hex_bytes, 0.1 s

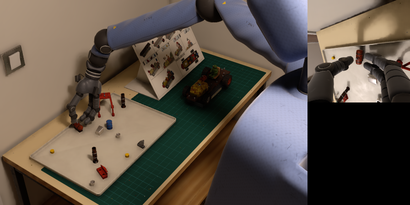R -306 1095 1384, -33 89 -31, 66 45 61, 29, tips 0 -27 177, 15 25 178, -15 25 179. Base. Camera 1151, -1 59 80, 100 1 0

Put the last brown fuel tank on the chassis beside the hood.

80280B83E800800800CF7800800800800800800800800800800800800
